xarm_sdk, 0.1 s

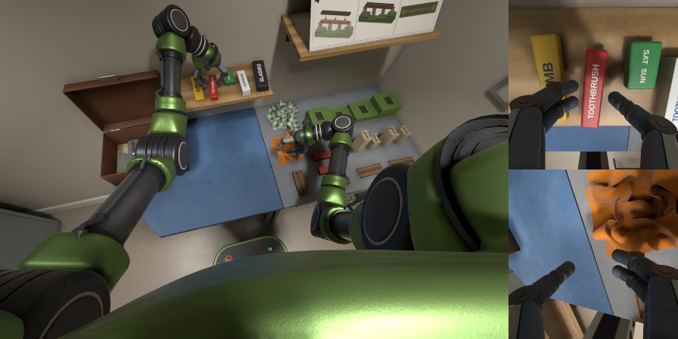R 489 -258 102, 13 48 -87, -22 -84 -50, 46, tips 0 -32 145, 12 31 147, -12 31 147. L 722 -10 309, 14 0 -99, -11 -99 -1, 37, tips 0 28 145, 12 -27 147, -12 -26 147. Base. Camera 93 -16 879, 40 -10 -91, -24 -97 0
right.set_servo_cartesian([488.8, -258.1, 101.7, -150.2, -0.1, -14.9])
right.set_gripper_position(313)
right.move_thumb(0.0, -32.1, 145.3)
right.move_index(11.5, 31.5, 146.9)
right.move_middle(-11.5, 31.4, 146.9)
left.set_servo_cartesian([722.0, -10.4, 308.6, -179.2, -8.1, -6.2])
left.set_gripper_position(250)
left.move_thumb(0.0, 27.7, 145.4)
left.move_index(11.5, -26.8, 146.7)
left.move_middle(-11.5, -26.2, 146.6)
base.move(0.0, 0.0, 0.0)

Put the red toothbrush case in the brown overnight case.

right.set_servo_cartesian([488.9, -257.9, 101.8, -150.2, -0.2, -14.9])
right.set_gripper_position(317)
right.move_thumb(0.0, -31.5, 145.3)
right.move_index(11.5, 31.0, 146.9)
right.move_middle(-11.5, 31.0, 146.9)
left.set_servo_cartesian([722.0, -10.5, 297.1, -179.1, -8.1, -6.3])
left.set_gripper_position(248)
left.move_thumb(0.0, 28.3, 145.3)
left.move_index(11.5, -26.7, 147.4)
left.move_middle(-11.5, -26.9, 147.3)
